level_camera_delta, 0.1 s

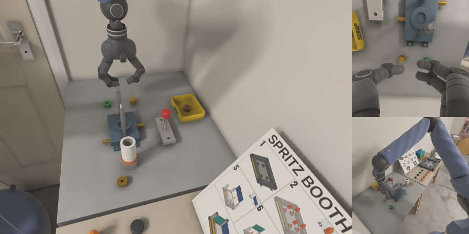R -158 464 664, 1 100 0, -96 1 -29, 26, tips 0 -25 159, 15 23 160, -15 23 160. Base. Camera 578, 6 68 73, 100 -8 0

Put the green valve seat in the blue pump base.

R471511501500481500501t500499500i500500500m500500500 B500500500
